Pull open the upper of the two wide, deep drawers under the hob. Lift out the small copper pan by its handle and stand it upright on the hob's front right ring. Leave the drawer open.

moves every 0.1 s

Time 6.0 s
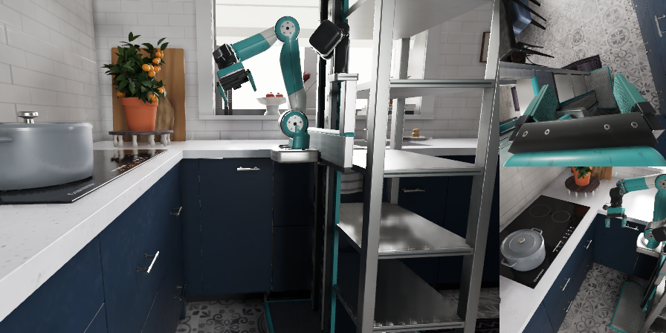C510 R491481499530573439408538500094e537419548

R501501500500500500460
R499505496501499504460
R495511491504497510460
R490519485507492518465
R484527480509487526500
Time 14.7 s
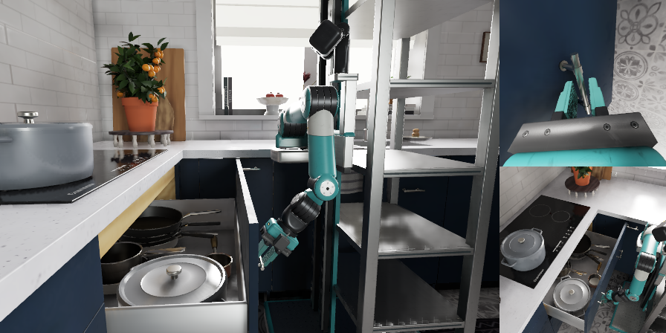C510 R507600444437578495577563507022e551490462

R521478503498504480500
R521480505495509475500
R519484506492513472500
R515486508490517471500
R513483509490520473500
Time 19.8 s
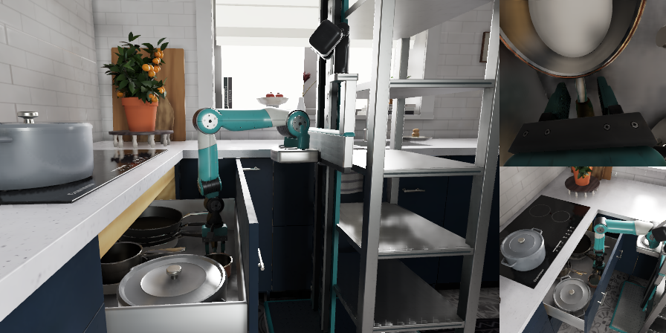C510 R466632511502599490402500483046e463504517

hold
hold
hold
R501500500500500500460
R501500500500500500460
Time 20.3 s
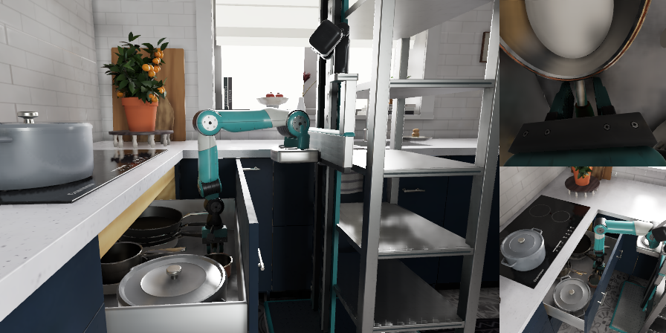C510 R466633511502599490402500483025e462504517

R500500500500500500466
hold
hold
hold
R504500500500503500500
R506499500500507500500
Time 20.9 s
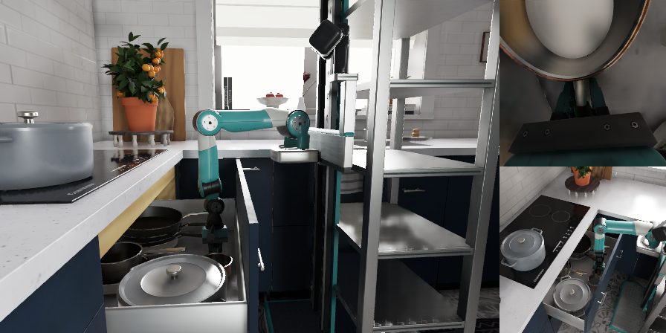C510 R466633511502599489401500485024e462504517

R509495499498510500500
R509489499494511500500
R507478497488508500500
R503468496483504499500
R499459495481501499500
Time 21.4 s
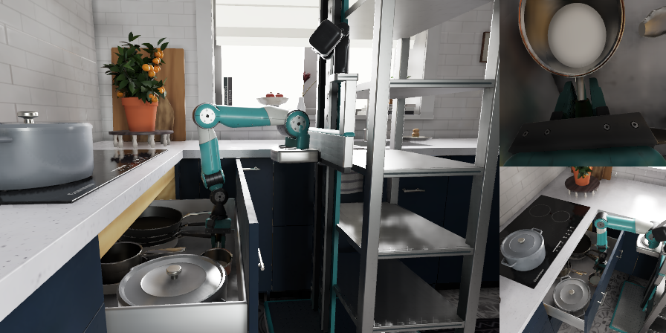C510 R469623510500596472400500498024e460498525

R498456495482500500500
R498462496485500500500
R500475498490500500500
R500486499
hold
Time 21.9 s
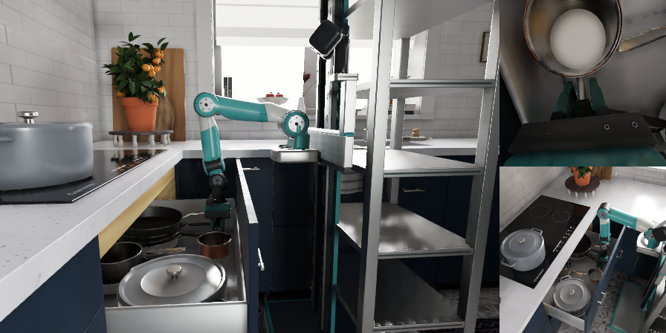C510 R468608509501589455400500498024e459488539

hold
hold
hold
R501500500499500500500
R501500499
hold
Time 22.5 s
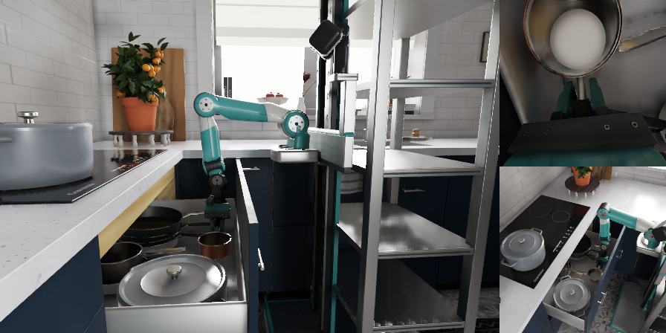C510 R468609508501589455400500498024e459488539

hold
hold
R500490501
R499478502
R498463503499501500500
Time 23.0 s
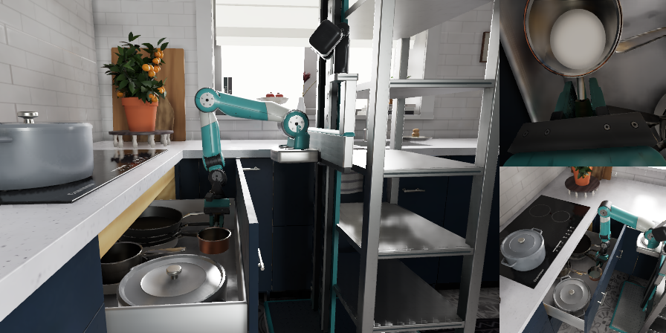C510 R468603509501589455400500498024e460484539

R497453503499502500500
R497445503
R497442503499502500500
R496440504500502500500
R496441504500502500500
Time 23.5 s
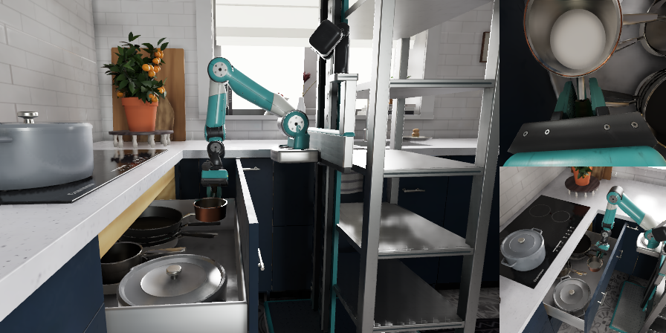C510 R465574511499590456400500502024e473456542

R496440503500502500500
R496442503499502500500
R496441503499502500500
R495440504499502500500
R491442506500504501500
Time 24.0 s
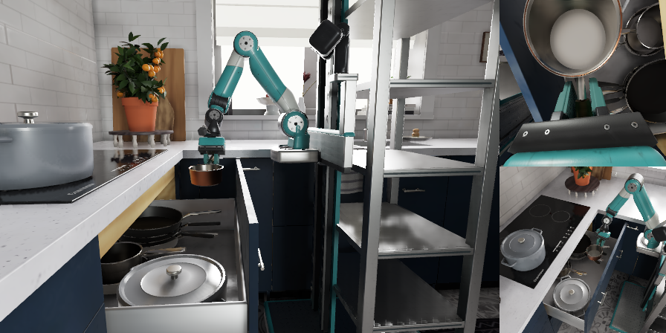C510 R463544513498590456400500505024e498432546

R485443509500506501500
R477449512499508500500
R468454516499510500500
R459464521499514500500
R452474523500516501500
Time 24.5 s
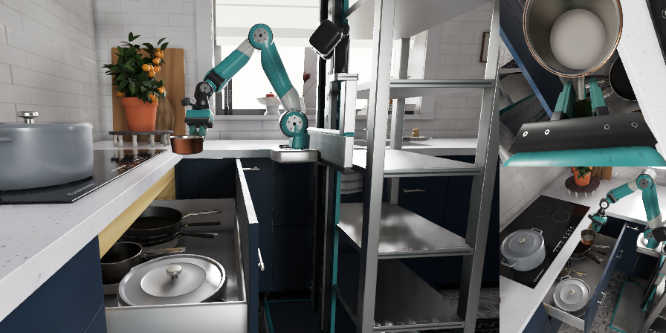C510 R447520521490590457403500524024e512425549

R448487525500517500500
R448494525499517501500
R446499527499518501500
R446501526499518501500
R445502527500518501500
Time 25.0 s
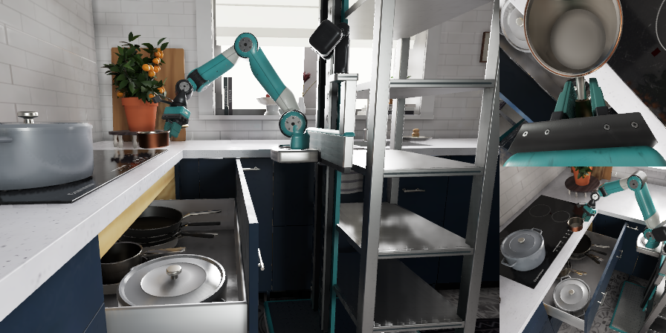C510 R419518534477590463415501553024e499431554

R446502526500518501500
R448502526499518501500
R445502527499519501500
R447502526500518501500
R449504525500517501500
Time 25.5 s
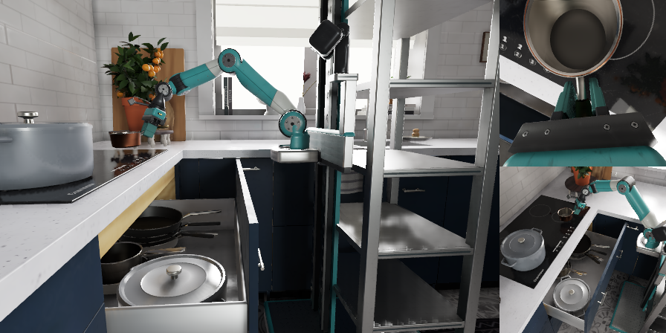C510 R390519548467590472437500577024e483445558

R455512523499514501500
R464519518499511502500
R478521511500506502500
R490519504
R498514500500500501500
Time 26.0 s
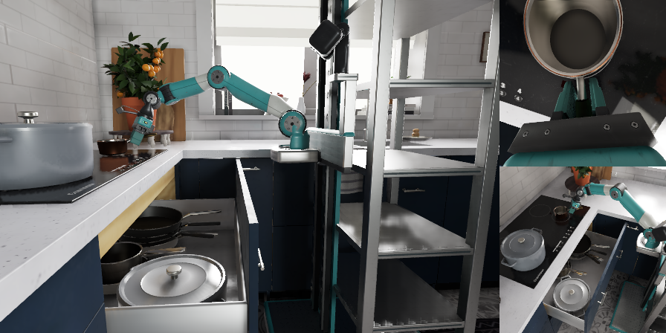C510 R377528555463590477448500585024e471460561

R501510499
R502505499
hold
hold
hold
R502501500501500500533
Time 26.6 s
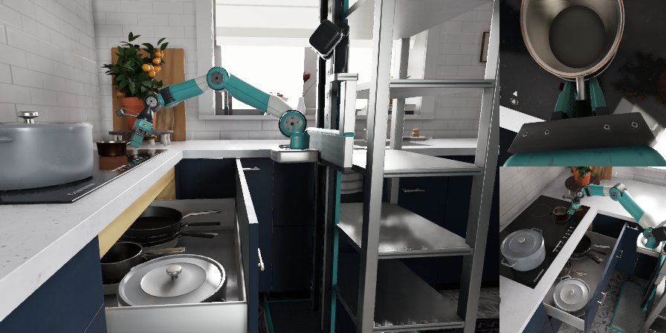C510 R376530555462590477448500585024e471461561

hold
R502501499500500500500
hold
hold
hold
R504496501
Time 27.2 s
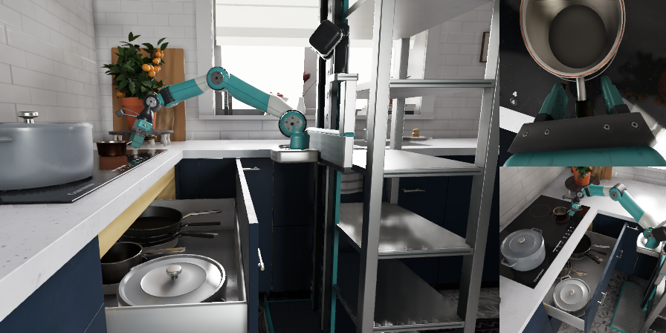C510 R376530555462590477448500585057e471461561

R506490502
R509481504
R511474506
R516468508
R519467510501500499500
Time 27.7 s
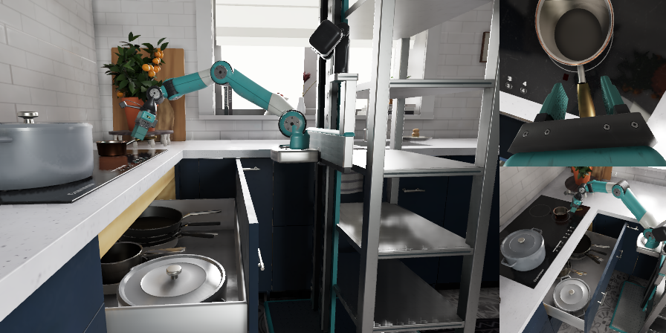C510 R380520557462590477448500585057e475454562

R524465513501500498500
R529465516501500497500
R530467517502500497500
R529470517502500497500
R524477513
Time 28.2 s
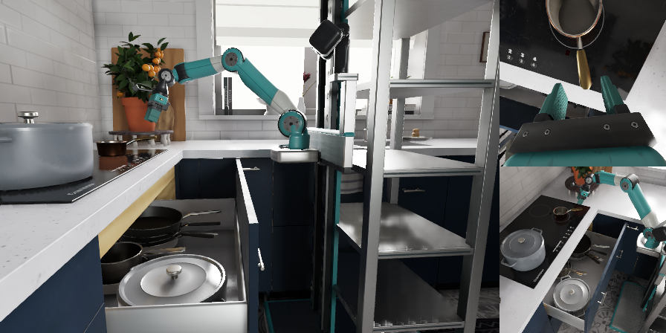C510 R393503565466592480448499585057e487442564

R518484510501500498500
R511491505
R505497502
hold
hold
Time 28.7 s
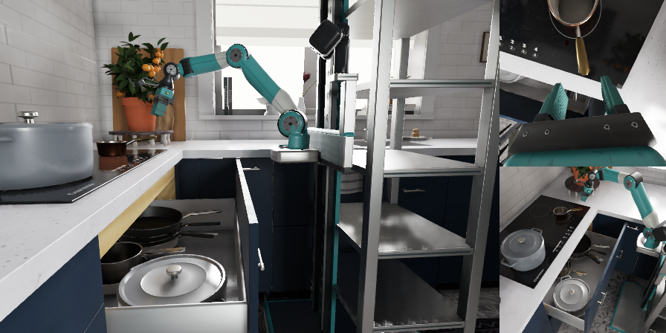C510 R398498568468593481448500585057e491439565

hold
hold
hold
hold
hold
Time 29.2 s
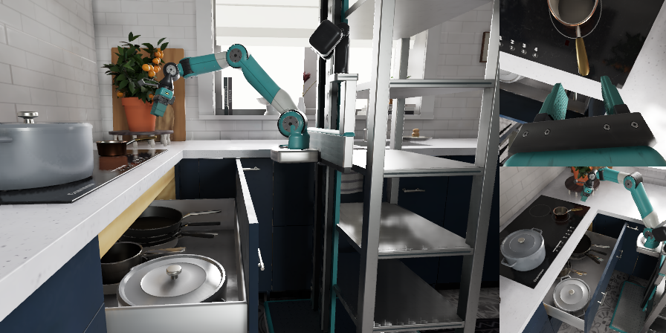C510 R398498568468593481448500585057e491439565

hold
hold
hold
hold
hold
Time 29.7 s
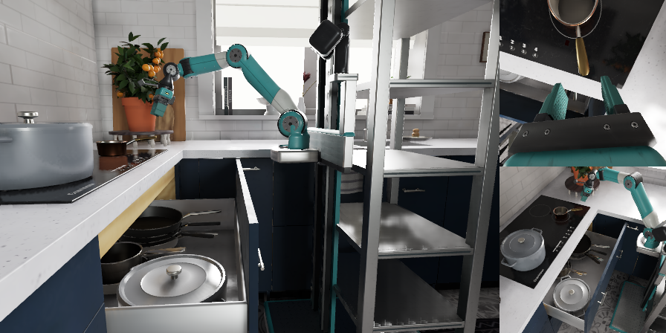C510 R398498568468593481448500585057e491439565

done
